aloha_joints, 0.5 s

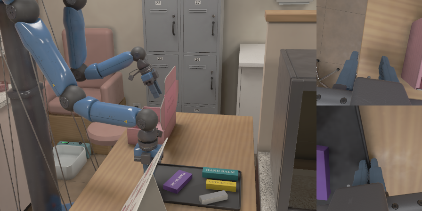R joints 16 25 67 0 -92 73, 564 -355 17, 0 0 -100, -100 -1 0, 8. L joints 8 -9 122 4 -89 -8, 455 252 103, 41 -1 -91, -2 -100 0, 40. Torso joints 796. Base. Camera 857 -1396 730, -22 90 -38, 97 22 -3
[0.135, -0.156, 2.130, 0.063, -1.559, -0.144, 0.42, 0.283, 0.432, 1.173, 0.004, -1.607, 1.279, 0.08, 0.796, 0.000, 0.000, 0.000]

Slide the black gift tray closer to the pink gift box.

[0.136, -0.158, 2.132, 0.063, -1.559, -0.144, 0.42, 0.291, 0.386, 1.248, 0.004, -1.635, 1.276, 0.01, 0.796, 0.000, 0.000, 0.000]
